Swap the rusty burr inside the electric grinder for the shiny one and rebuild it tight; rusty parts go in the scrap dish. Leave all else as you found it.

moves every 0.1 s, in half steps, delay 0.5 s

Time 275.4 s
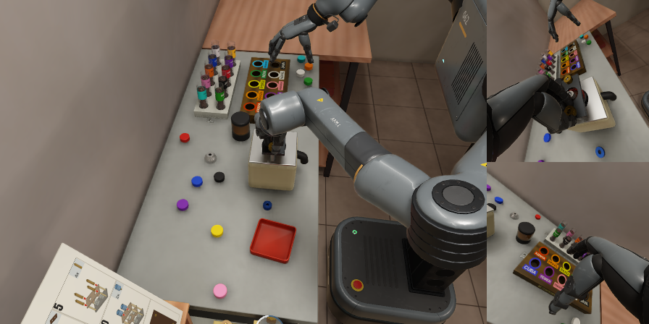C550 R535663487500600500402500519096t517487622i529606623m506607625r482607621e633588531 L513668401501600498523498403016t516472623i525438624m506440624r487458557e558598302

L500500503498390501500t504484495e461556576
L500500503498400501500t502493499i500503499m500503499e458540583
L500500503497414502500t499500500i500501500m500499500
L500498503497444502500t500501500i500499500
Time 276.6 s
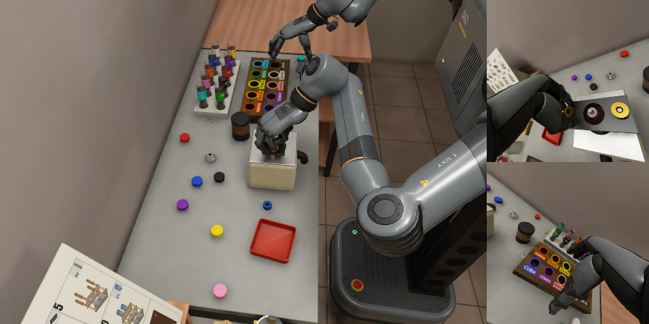C550 R535664487500600500402500519096t517487622i529606623m506607625r482607621e633588531 L513667401500600501595499532021t515473623i525436624m506436625r486458557e553629320

L500496500502598499500e506432478
L500498500500592500500i500499500m500498500r500501504
L499498498500588500500m500497501
L500500500502586499500r500501505
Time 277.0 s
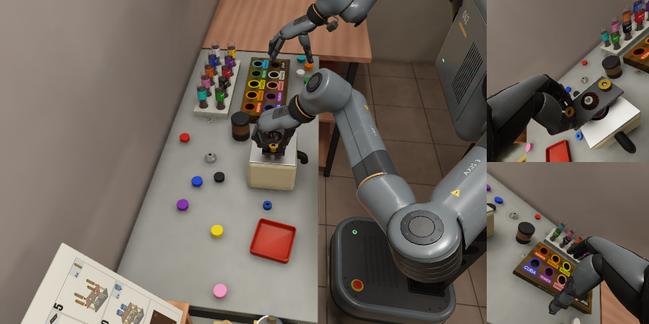C550 R535663487500600500402500519096t517487622i529606623m506607625r482607621e632588531 L514667401501600499594499466023t516474623i525434624m506436624r486458557e559619305

L498498501502590499500t501500500i500499500r500501505
L500498500500596497500r500501505
R501500502 L501498502500602497500
L501498502499608498500r500500502
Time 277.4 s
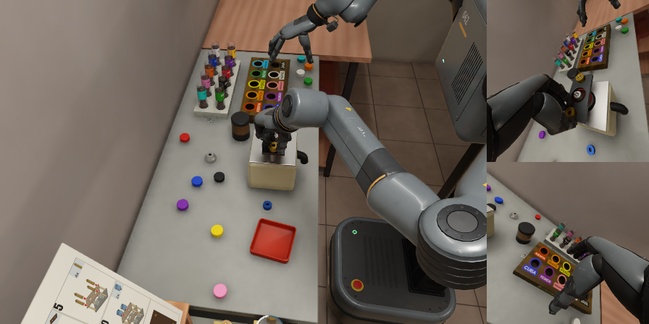C550 R535663487500600500402500519096t517487622i529606623m506607625r482607621e632588531 L514666401500600499546499411023t516474623i525434624m506435624r487458557e561605299

L501498502499612498500e451514587
L502500499499612498500r500500501
L500502497497602500500e464494584
L499502498497586500500
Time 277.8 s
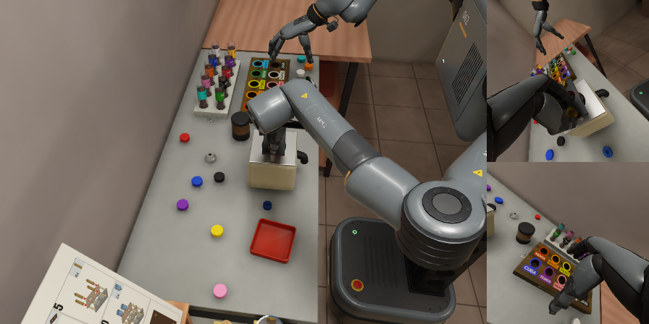C550 R535663487500600500402500519096t517487622i529606623m506607625r482607621e632588531 L514666401500600499481499402025t516474623i525433624m506433625r487460564e555604306

R500500497 L499504498497560500500t500501500i500504500m500505500
L500508497497536500500
L500508497497516500500m500505500
L500504497i500504500m500505500
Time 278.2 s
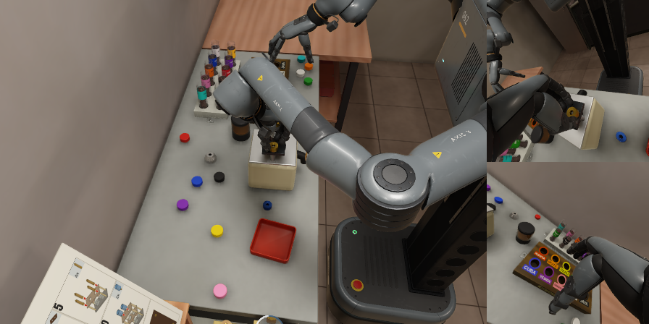C550 R535663487500600500402500519096t517487622i529606623m506607625r482607621e633588531 L514666401499600501416500446025t517474623i525433624m506433625r487460566e545608323

Li500502500m500505500
Li500499500m500501499
L499500498500500500500t501494499i500501499m500502498r500500499
Lt501487497i500505498m500505497r500500497
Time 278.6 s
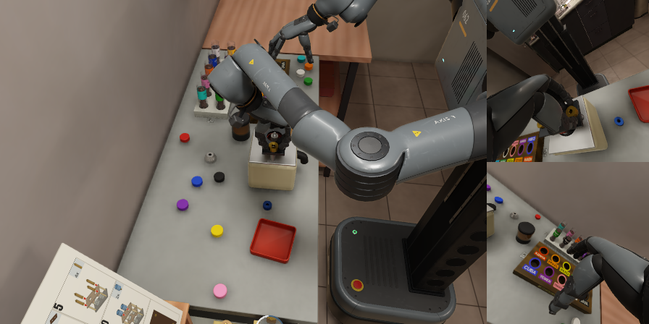C550 R535664487500600500402500519096t517487622i529606623m506607625r482607621e632588531 L514667401500600500400500491023t517475623i525436624m506436625r487460566e541608334

hold
L500500500500488500500t500492498i500504499m500505498r500500497
L500500500500468500500t501491498i500505499m500506498r500500497e504494479
L502500499500440500500r500500497
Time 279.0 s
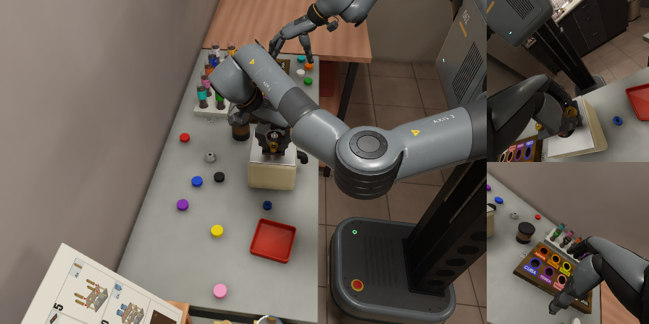C550 R535663487500600500402500519096t517487622i529606623m506607625r482607621e632588531 L514667401500600500400500493021t517476623i525437624m506439625r487460566e541608335

L501500502501412502500t501490498i500506499m500507498r500500497
R500498500 L501502502501398502500t502488497m500507497r500500497
L501502502500392500500t502486497i500506498m500507497e542486411
L501502502500392500500t502484496i499507498m500508497r500499498
